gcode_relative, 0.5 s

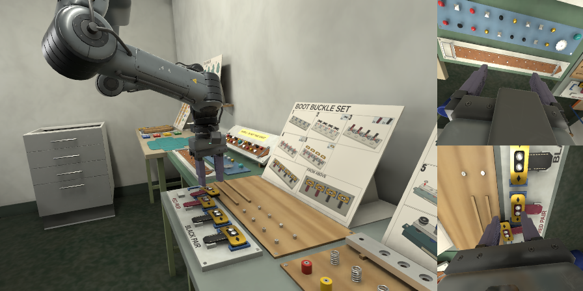R 238 -220 885, 2 1 -100, -99 -15 -2, 44. L 351 303 1003, 0 0 -100, 0 -100 0, 94. Base. Camera 28 -944 1130, 31 93 -20, 94 -33 -7

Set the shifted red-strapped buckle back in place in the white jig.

T1 G91 G1 X13.7 Y71.4 Z-24.7 A-0.1 B-0.5 C2.9 S44.1
